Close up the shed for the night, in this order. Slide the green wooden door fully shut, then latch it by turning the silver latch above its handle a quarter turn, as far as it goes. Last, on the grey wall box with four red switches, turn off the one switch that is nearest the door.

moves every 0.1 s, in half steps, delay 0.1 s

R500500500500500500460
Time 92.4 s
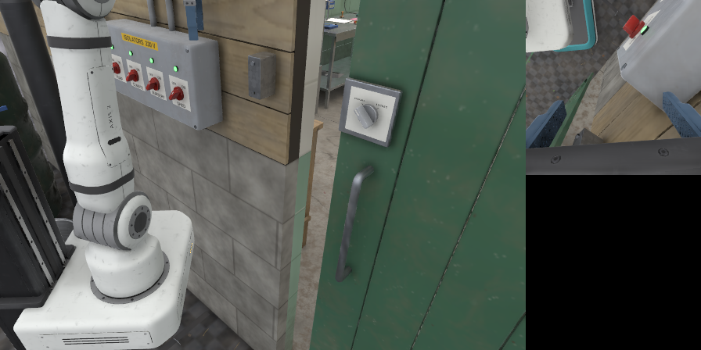C533 R458542473500600499497501600110e429506388

R501500482501498498460
R503500455502496494460
R511500424503494488460
R526500403504492485466
R540504397505490483500
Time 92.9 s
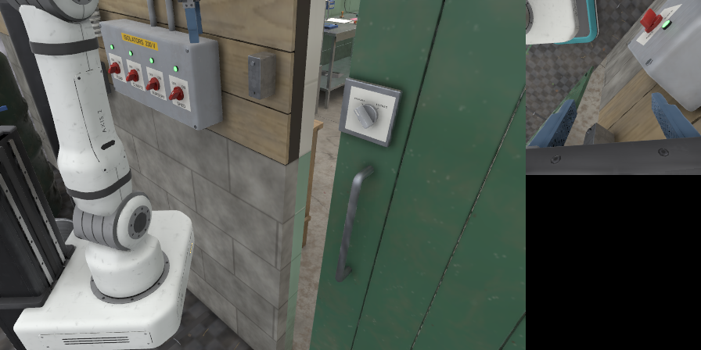C533 R459542463505600501493499600081e426506379

R552506400504488480500
R559508405504488478500
R566508409504490478500
R571508412504490480500
R574510415504488478500
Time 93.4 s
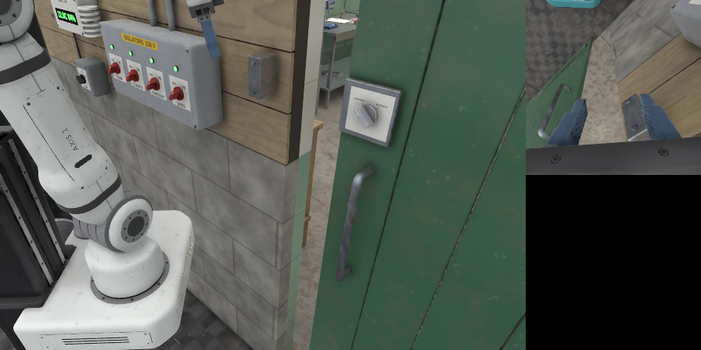C533 R474544438522597507483497599060e414508358

R578510418504488478500
R580510419504488478500
R583510422504488478500
R586510425504488478500
R586510425504490478500
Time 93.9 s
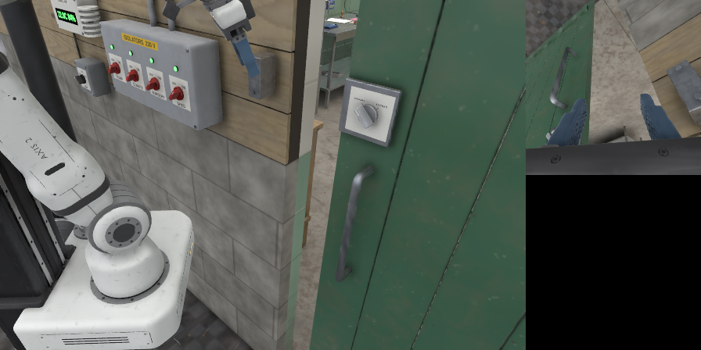C533 R494547417537592515471496596060e397512356

R588510425504490478500
R590510426504488478500
R592510427504488478500
R591510429504490478500
R591512430504490478500
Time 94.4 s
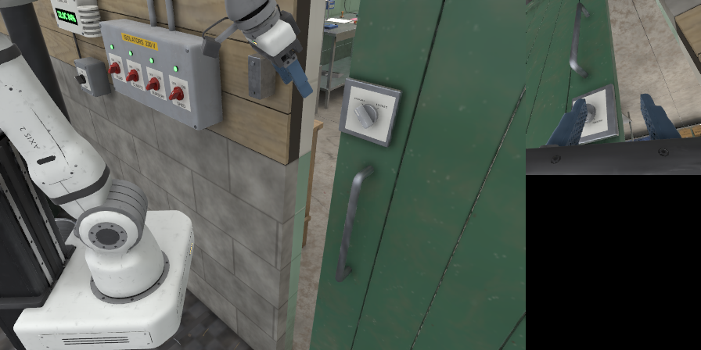C533 R516550398551583524461497592060e393511372

R583510436504490480500
R569508447503492484500
R547504466503496488500
R521502485502498494500
hold
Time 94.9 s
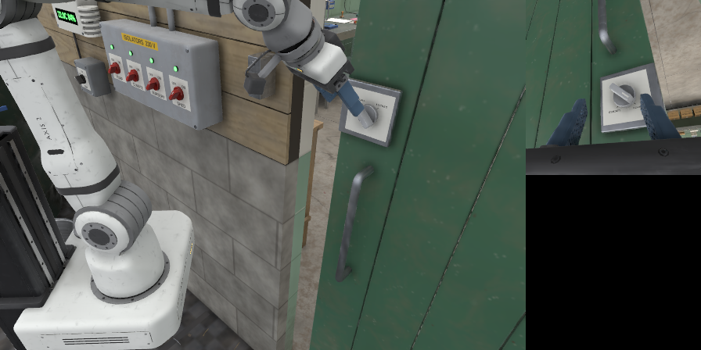C533 R533552385559574531454500589060e405508380

hold
hold
R500504500
R500512500e500512500
R500526500e500528500
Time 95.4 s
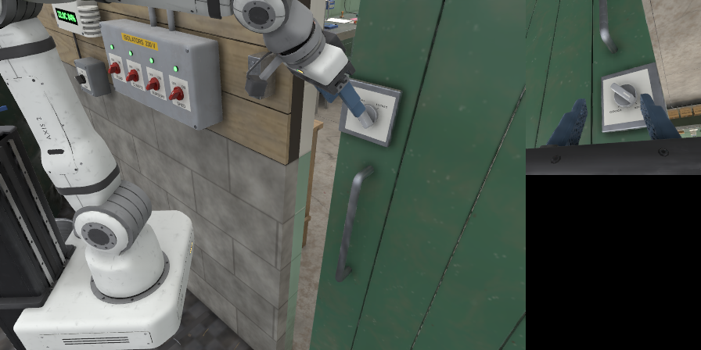C533 R533553385560574531454500589060e405508380

R500540500e502540501
R500548500e500542500
R500552500e500542500
R500548500e500542500
R500542500e500542500
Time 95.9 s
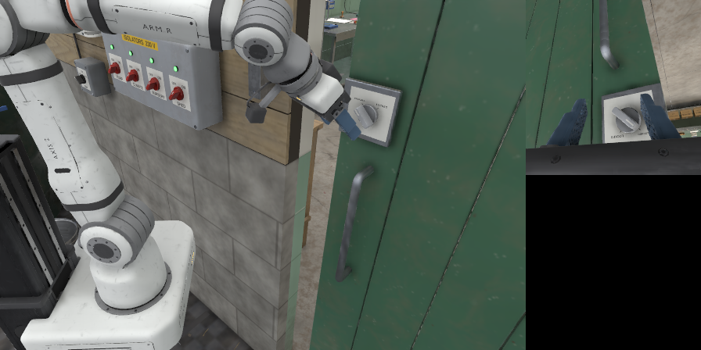C533 R533564385560574531454500589060e405517380

R500540500e500542500
R500542500e500542500
R500540500e500542500
R500540500e500542500
R500540500e500542500
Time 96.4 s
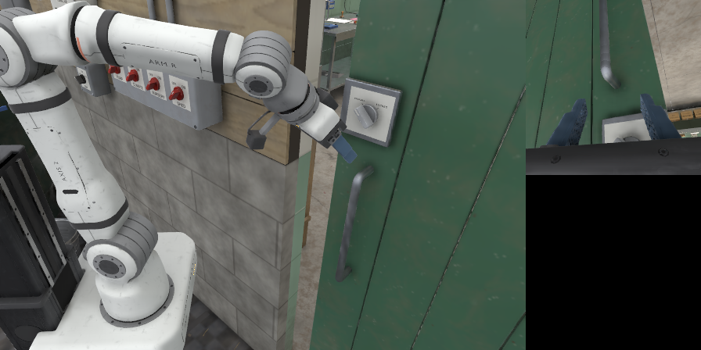C533 R533575385560574531454500589060e406528380

R500542500e500542500
R500542500e500542500
R500542500e500542500
R500540500e500542500
R500540500e500542500
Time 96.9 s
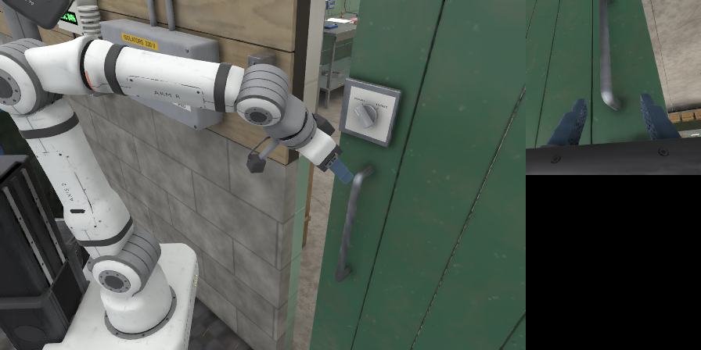C533 R533586385560574531454500589060e405538380

R500534500e500542500
R500524500e500538500
hold
hold
hold
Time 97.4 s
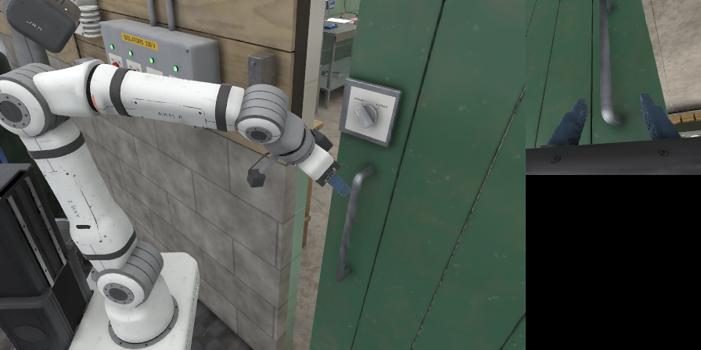C533 R533592385560574531454500589060e405548380

hold
hold
R518518501
R538534505
R550546508
R549546510500502500485
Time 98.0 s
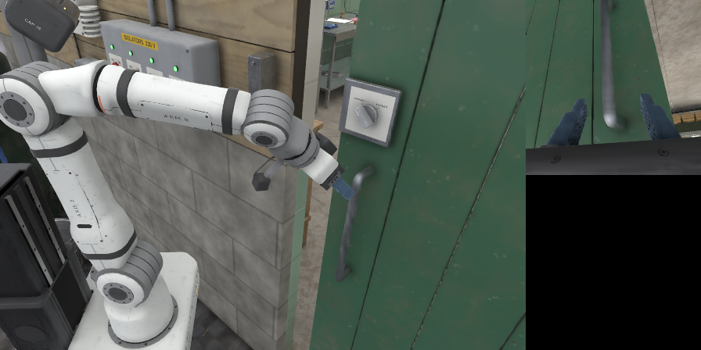C533 R537596386560574531454500589060e409547379

R542544512
R539540515500502500460
R527528514500500500460
R514516508500500500460
R505506504
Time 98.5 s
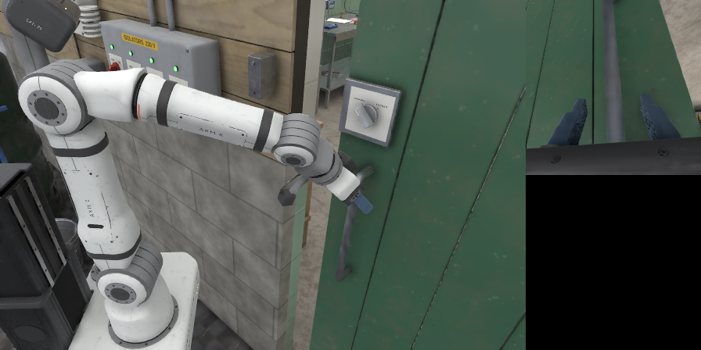C533 R547606389560575530455500589060e420546377

R502502501500500500460
R500500500500500500460
R500500500500500500463
hold
hold
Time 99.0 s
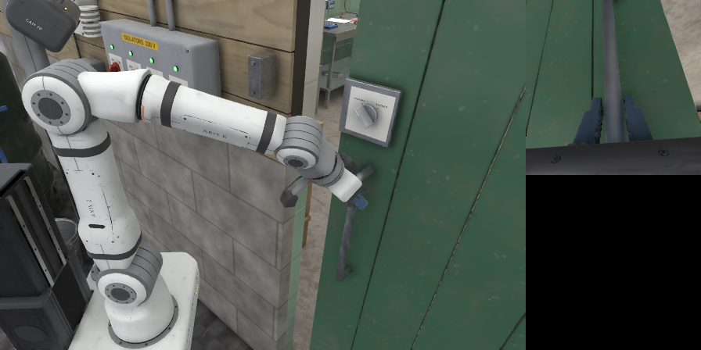C533 R548607389560574530455500589019e421546377

hold
R497500503
R491500508
R486500513
R480500517
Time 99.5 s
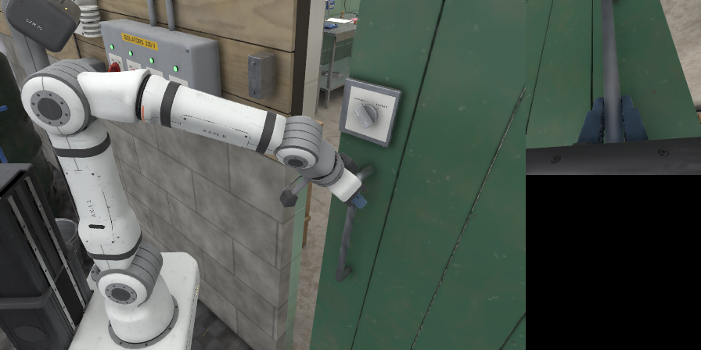C533 R548607390560574530455500589018e421546377

R474500524
R466500532
R457500540
R452500544
R449500548
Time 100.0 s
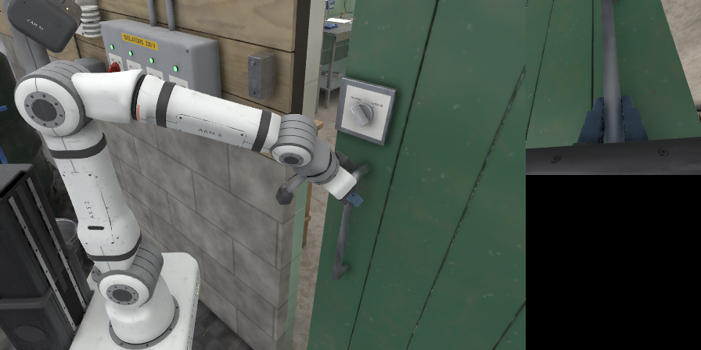C533 R545607392560574529456500590018e417546377

R449500548
R446500551
R443500554
R438500557
R434500562
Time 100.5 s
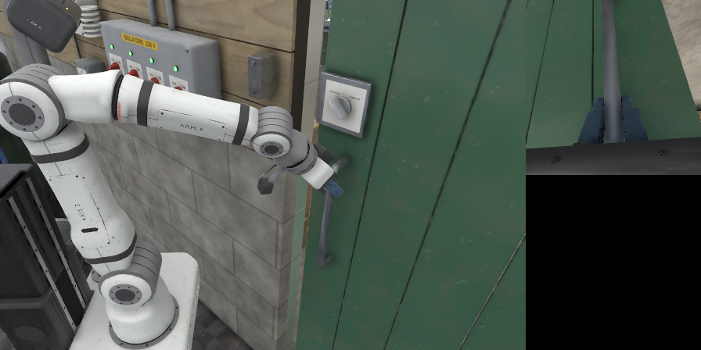C533 R538607399561574529456500590018e408547376

R431500565
R429500567
R428500569
R429500567
R434500562
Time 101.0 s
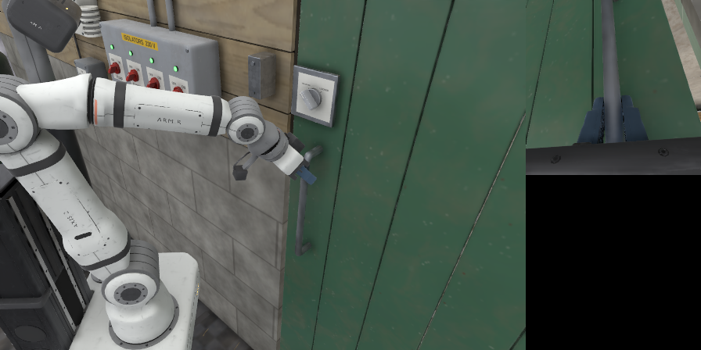C533 R524607412561574529456500590018e399550369

R440500558
R448500550
R454500543
R463500535
R468500530
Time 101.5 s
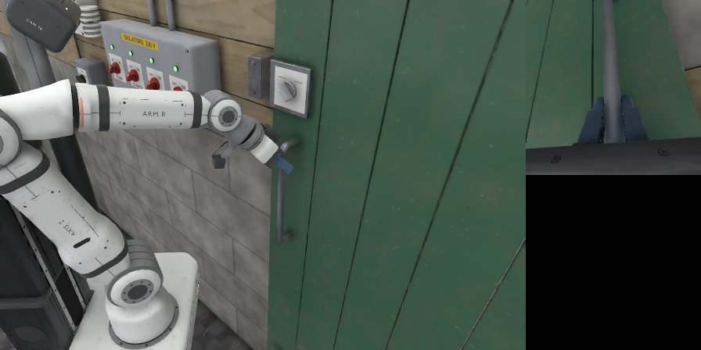C533 R512607423561574529456501590018e396552360

R471500527
R471500527
R471500527
R471500527
R477500522
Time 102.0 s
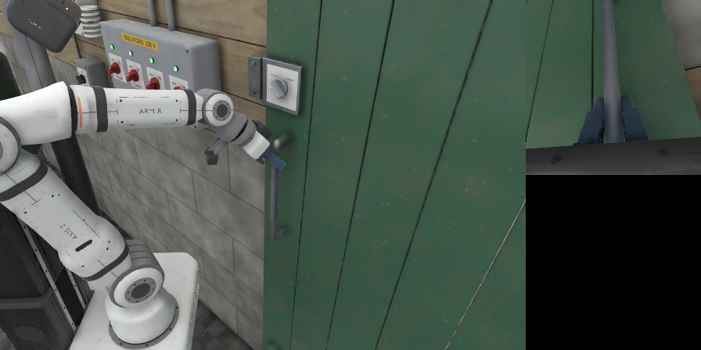C533 R508607427561574529456501590018e396552356

hold
hold
R491502510499498502510
R499502502499498502515
R500502500
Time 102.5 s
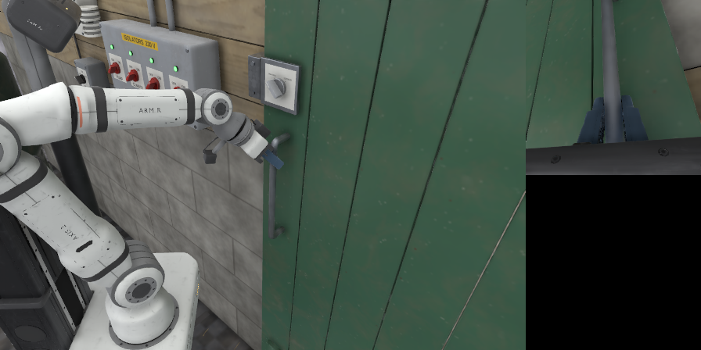C533 R508607427561574529456500590018e397552356

R503500497
hold
R496496499500500500517
R482480489
R462458479499498498500
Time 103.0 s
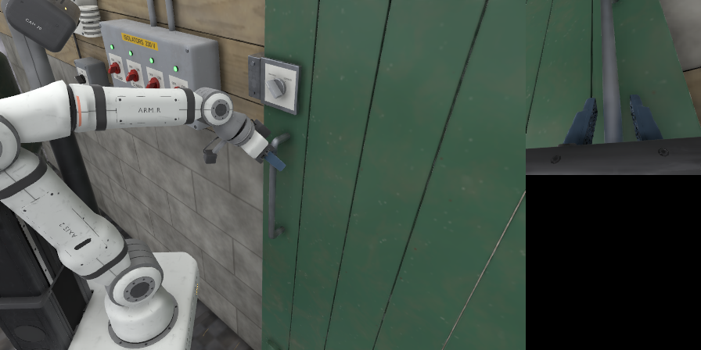C533 R508607427560574530455500589037e396552357

R445438474490492491500
R443428475481488486500
R455422483476486483500
R471422494474484480500
R482424503473482478500
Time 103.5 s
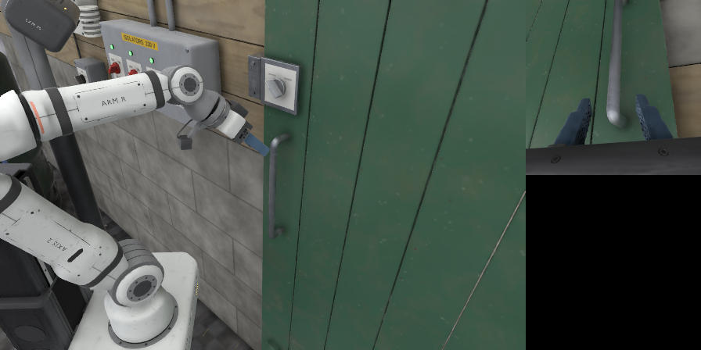C533 R496591422564572526449514585050e389558344

R487428509474482476500
R488428511474484476500
R490430512474484476500
R492430514474484476500
R491432516474486476500
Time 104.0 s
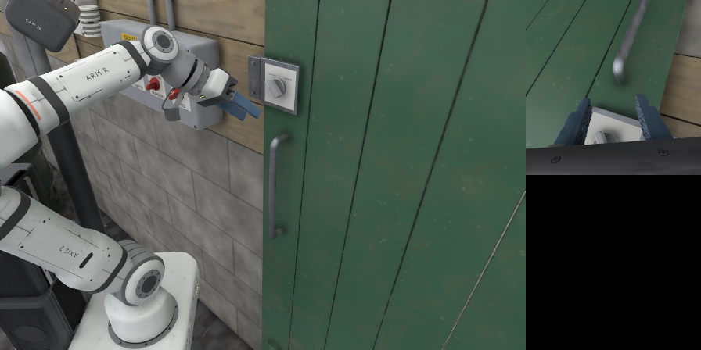C533 R492572424575563521443544570050e399559335

R495436517474486476500
R503444520476486476500
R518468518482490482500
R531492515489494488500
R526504510
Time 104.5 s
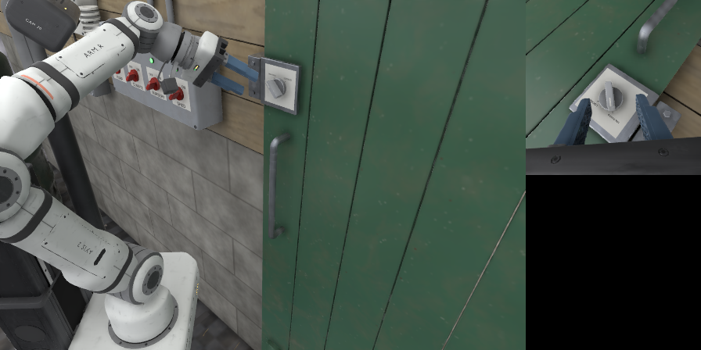C533 R492558428584551519447568551050e408556335

hold
hold
hold
R519510506
R539520509500500500484
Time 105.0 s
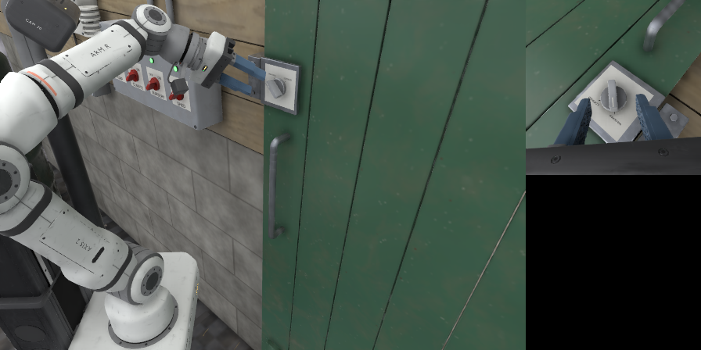C533 R495558429585549518448571549050e407556338

R549524512
R545522511501500498460
R533516507501498498460
R520510504500498500460
R508502500500500500500
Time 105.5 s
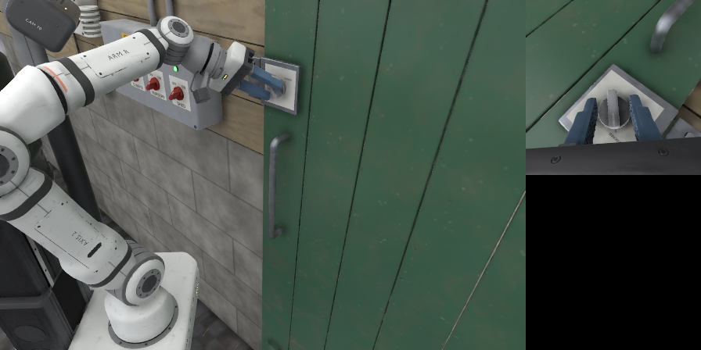C533 R505563432585549519449571548031e404553345

R502500501
hold
hold
R499500502510500509500
R498500501518500518500
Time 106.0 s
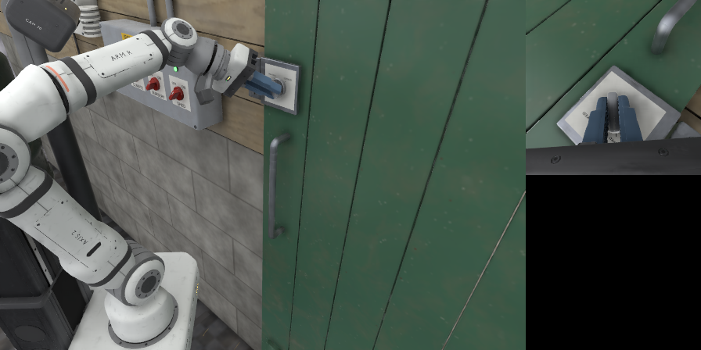C533 R506564432585549519448571548011e404553346

R498502501524500526500
R497502503528500527500
R497500503527500529500
R497500503527500529500
R497500503527500529500
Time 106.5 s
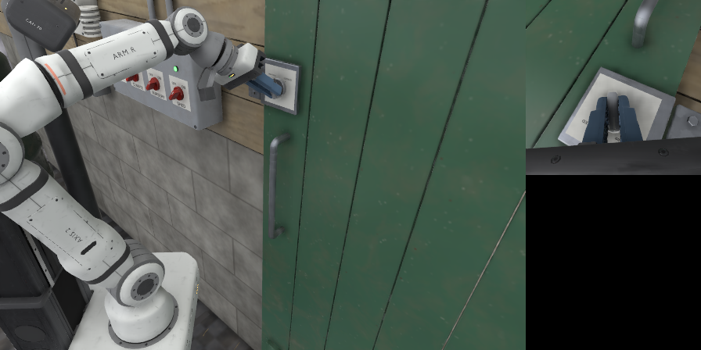C533 R506564432573561530436548560011e400553351

R497500503527502529500
R497500503527502529500
R496500505527500529500
R496500505525500528500
R496498505525500528500
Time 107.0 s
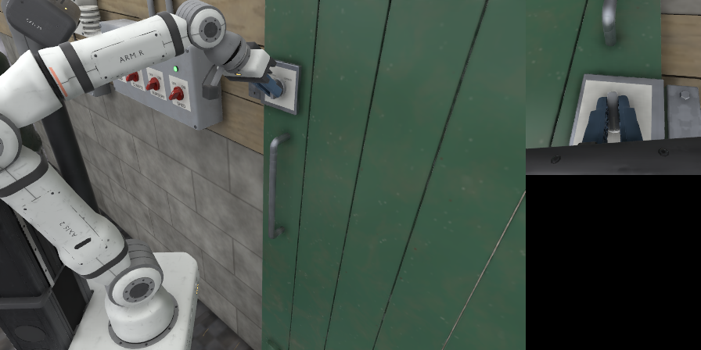C533 R505565433556569546428514568011e396552359

R496498505527500529500
R496498505527500529500
R496498505527500529500
R496498505527500529500
R496498505527500529500
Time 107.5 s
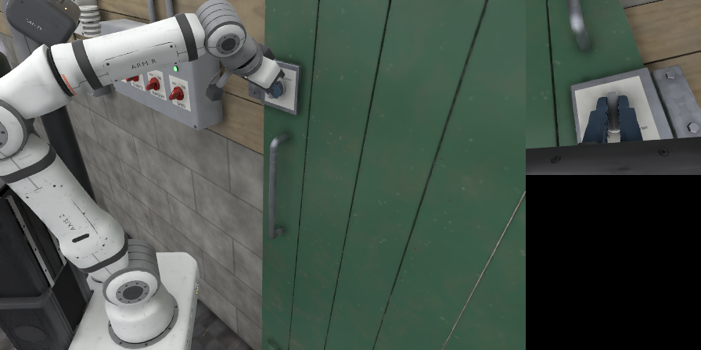C533 R505565434539568562429480567011e397550367

R496498505527500529500
R496498505527500529500
R496498505527500529500
R496498505527498529500
R496498505527498529500
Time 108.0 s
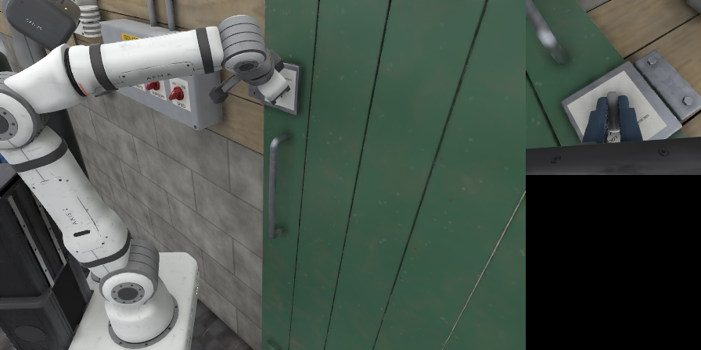C533 R504564434524559577438448559011e400549373

R497498503526498526500
R497498503521498523500
R497498503513498514500
hold
hold
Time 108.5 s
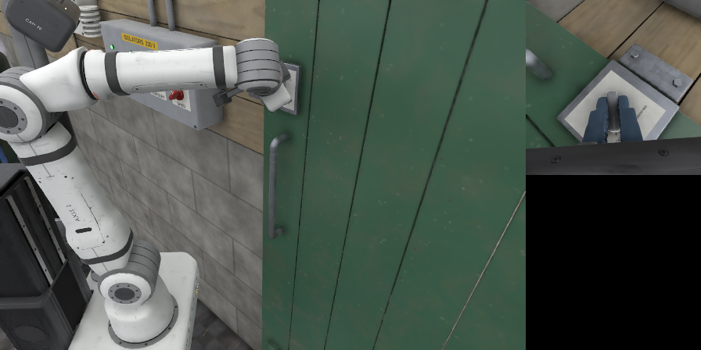C533 R504564434514548587449428548011e404548375

R499498502507498506515
hold
hold
hold
R499502502
R499502502501500502500
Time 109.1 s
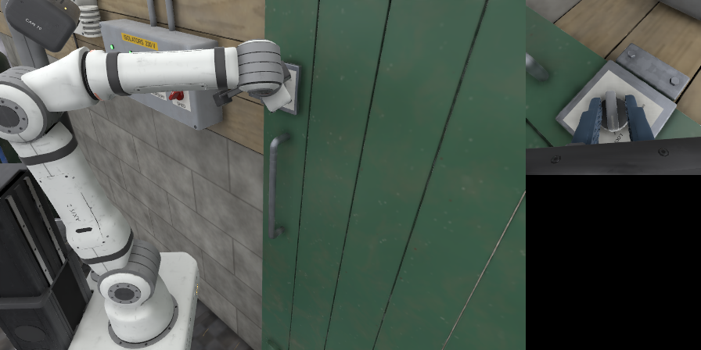C533 R504563434512546588450426546026e404548375

R499500498499500502524
R496490476
R487478457
R453476461498496501500
R420484489494490505500
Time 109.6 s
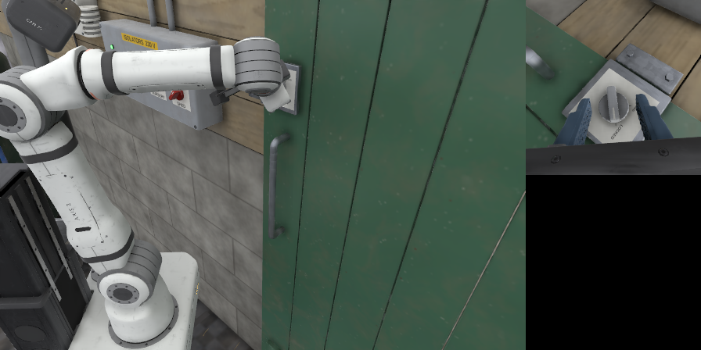C533 R502561429512547588451426546050e403548377

R410492532494486505500
R420498567495484503500
R435506587497486503500
R445510597501488502500
R450516600504490499500
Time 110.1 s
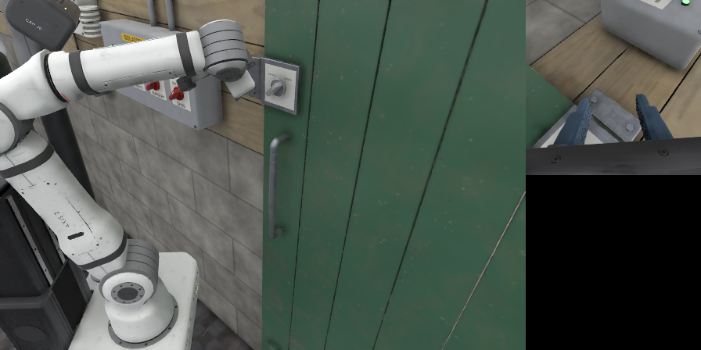C533 R482560442500550586448426543050e393551371

R448522595509492496500
R436532579514498494500
R425540559519506491500
R419546537524510488500
R421548523527512487500
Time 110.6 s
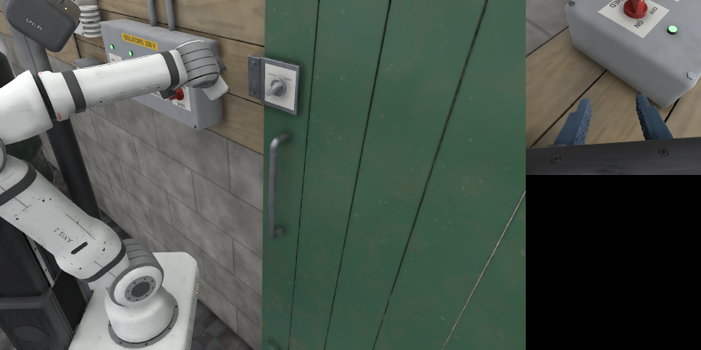C533 R465568462501540591443425534050e393554353

R431548515524514488500
R441542516522514490500
R449536517517512490500
R453528518515512492500
R456524514510514493500
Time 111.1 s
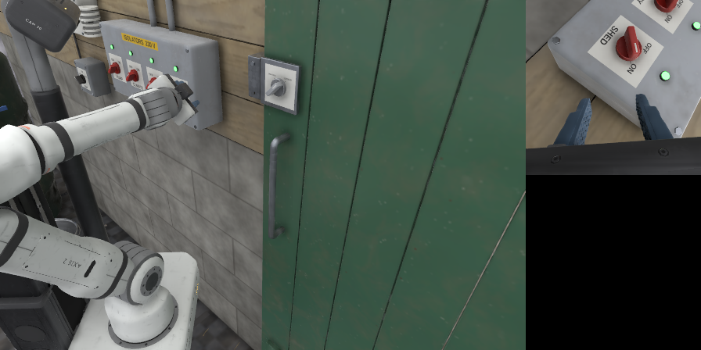C533 R449578467515521597439425526050e401563326

R459522513506514493500
R457516511502514494500
R455512510499516496500
R452504507499518496500
R452502507497518495500
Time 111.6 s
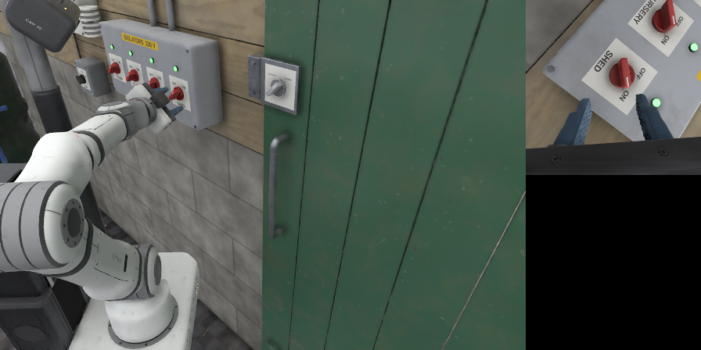C533 R437583470529516594438428531050e431563321

R468504516495512496500
R486504527497508497500
R498502522
hold
hold
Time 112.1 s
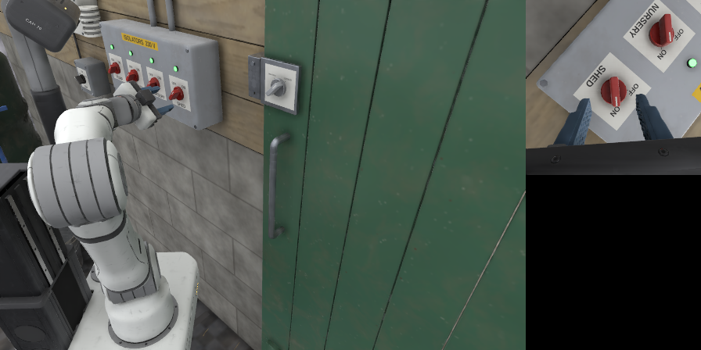C533 R431584474537517591439430538050e442557334

hold
R508502515507510496500
R515502527515518490500
R516504538520524487500
R519502537520524487484
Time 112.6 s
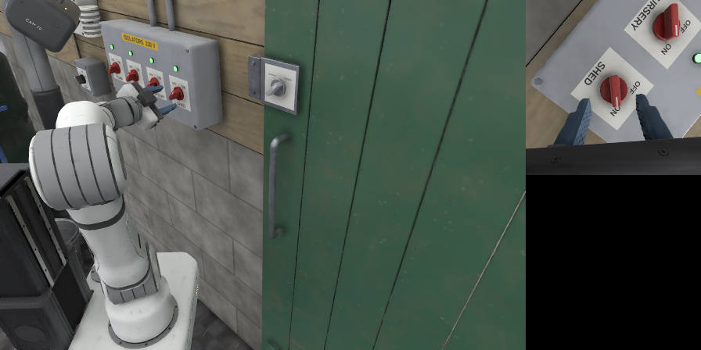C533 R433584476543511589439430538050e440554340

R517502534520524487500
R516502532518522489460
R510502524515516492460
R507500512510508495461
hold
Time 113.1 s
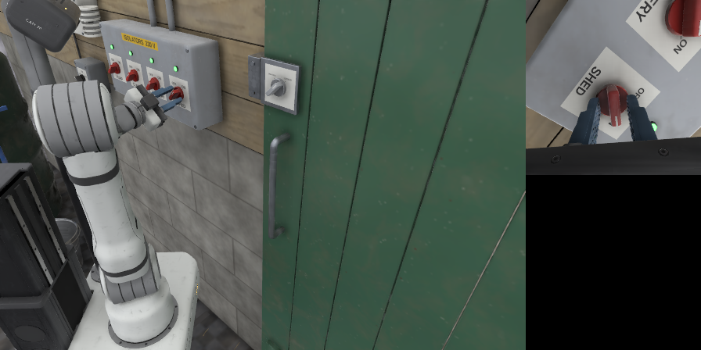C533 R437584485560491579440430538026e433547360

hold
hold
R504502501492500491500
R504502501482500482500
R504502501476500474500
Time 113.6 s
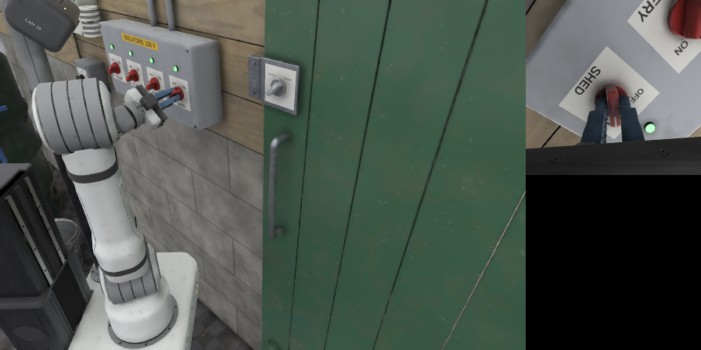C533 R437584485560491579437433540013e432547362

R504500501473500469500
R504502501472500469500
R504502501472498469500
R504502501472498469500
R504502501472498469500
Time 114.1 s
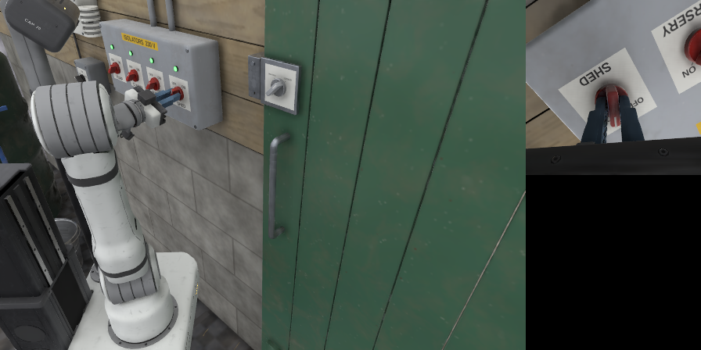C533 R437584485559495580425461553013e433547360

R504502501472498469500
R504502501472498469500
R504502501472498469500
R504502501471498471500
R504502501471498471500
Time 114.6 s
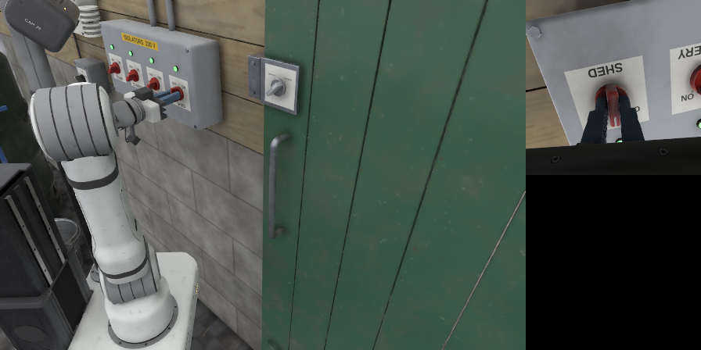C533 R437584485559499581419495559013e433548358

R504502501469498470500
R504502499469498470500
R504502499471498471500
R504502499471496471500
R504502499469498470500
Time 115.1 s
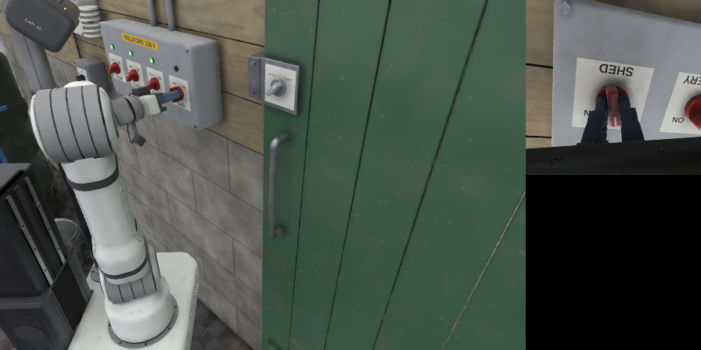C533 R437584485559503581422529556013e433548357

R504502499469498470500
R504502499468498472500
R504502499470498473500
R504502499470498473500
R504502499472498475500
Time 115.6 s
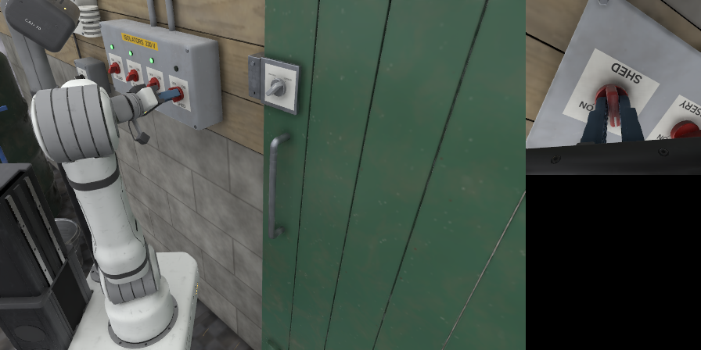C533 R437584485561507579434560545013e434548357

R504502499475498478500
R504502499483498487500
hold
hold
R504502499492498498513
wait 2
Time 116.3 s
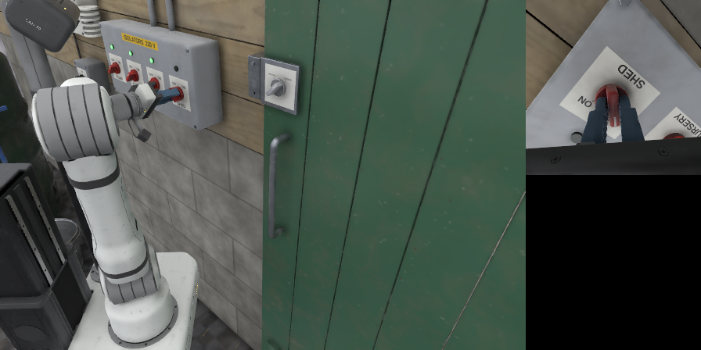C533 R437584485562508578442572538013e433548358

hold
hold
hold
R502502499498500501540
R514514487493508504540
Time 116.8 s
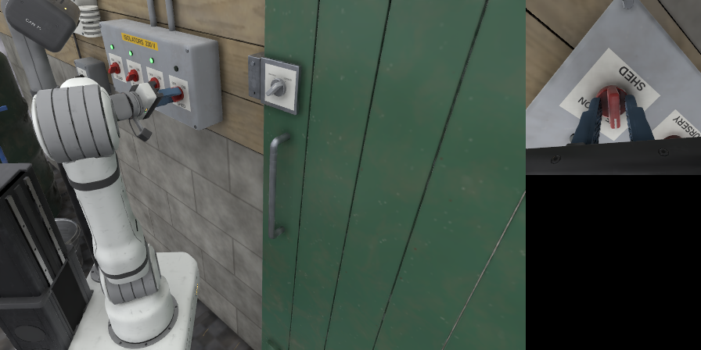C533 R437585485561510578442574536026e434548357

R526530474487516509540
R531544463482522511536
R530548454480526513500
R530548448477528514500
R527548443477530514500
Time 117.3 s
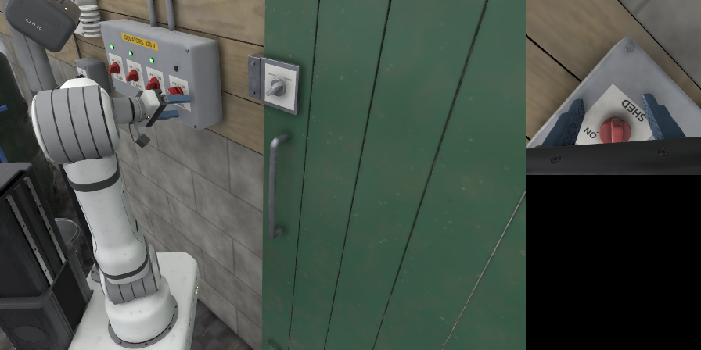C533 R443593478571523567442574535071e434548357

R523546440477530514500
R518544439477528514500
R513540441479526515500
R509532448482522511500
R503518470488514507500
